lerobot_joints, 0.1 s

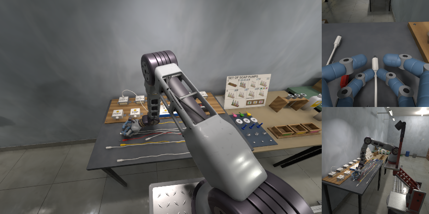R joints -22 68 105 106 58 -82, 676 403 28, -2 87 -50, 100 2 0, 22, tips 18 -19 131, 18 19 130, -18 9 148, -18 -9 148. Torso joints 517. Base. Head -6 45. Camera 231 182 692, 71 -7 -70, -10 -100 0
{"j1.pos": -21.9, "j2.pos": 67.8, "j3.pos": 104.7, "j4.pos": 106.3, "j5.pos": 57.8, "j6.pos": -81.6, "grip.pos": 18, "thumb_x.pos": 18.4, "thumb_y.pos": -19.1, "thumb_z.pos": 130.8, "index_x.pos": 18.4, "index_y.pos": 19.0, "index_z.pos": 130.4, "middle_x.pos": -18.4, "middle_y.pos": 9.1, "middle_z.pos": 148.4, "ring_x.pos": -18.4, "ring_y.pos": -9.2, "ring_z.pos": 148.0, "t1.pos": 517.3, "forward.pos": 0.0, "left.pos": 0.0, "turn_left.pos": 0.0, "pan.pos": -5.7, "tilt.pos": 44.7}

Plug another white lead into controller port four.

{"j1.pos": -21.9, "j2.pos": 67.9, "j3.pos": 104.6, "j4.pos": 106.4, "j5.pos": 57.8, "j6.pos": -81.6, "grip.pos": 18, "thumb_x.pos": 18.4, "thumb_y.pos": -19.3, "thumb_z.pos": 130.8, "index_x.pos": 18.4, "index_y.pos": 19.6, "index_z.pos": 130.5, "middle_x.pos": -18.4, "middle_y.pos": -0.7, "middle_z.pos": 143.3, "ring_x.pos": -18.4, "ring_y.pos": 1.1, "ring_z.pos": 142.9, "t1.pos": 517.3, "forward.pos": 0.0, "left.pos": 0.1, "turn_left.pos": 0.0, "pan.pos": -5.8, "tilt.pos": 44.7}
